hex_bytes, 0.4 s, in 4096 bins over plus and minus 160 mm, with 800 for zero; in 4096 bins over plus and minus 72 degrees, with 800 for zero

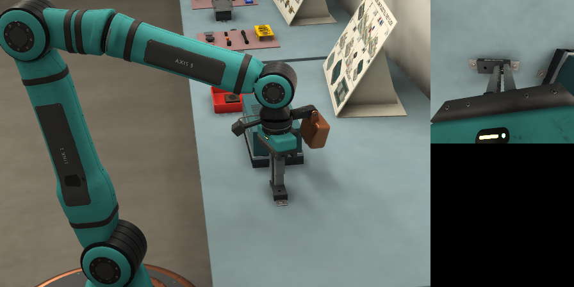R 99 754 1371, 0 100 0, -34 0 94, 8. Base. Camera 782, -2 43 90, 100 5 0

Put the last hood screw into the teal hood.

7FB806723800800800FF2800800800
